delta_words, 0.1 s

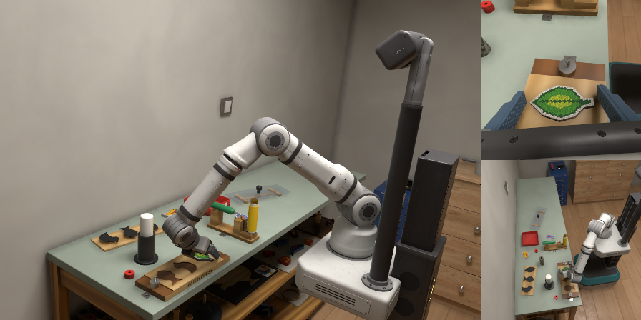R -72 721 1281, 29 69 67, 92 0 -39, 99. Base. Camera 1564, 2 29 96, 100 -8 0

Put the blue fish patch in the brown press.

R right 4 up 22 away 5 tipnear 2 cw 4 tipleft 1 close 27 B500500500
